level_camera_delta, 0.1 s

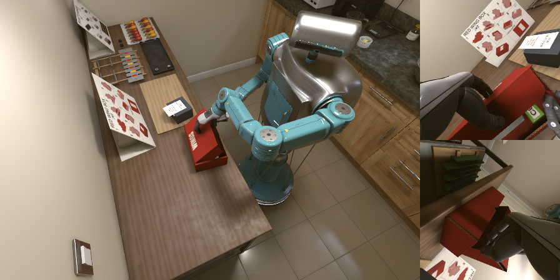R 1 912 762, -97 10 -20, 21 1 -98, 3, tips 15 34 124, 19 51 125, 5 53 125. L -21 854 647, 6 100 2, 96 -6 27, 57, tips 16 -12 124, 21 -84 126, 4 -84 125. Base. Camera 1897, -1 83 56, 100 1 0

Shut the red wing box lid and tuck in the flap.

R519501515499497495514t500493500i500512500m500510500 L502505500499500505483t502493500i500500500m500500500 B500500500
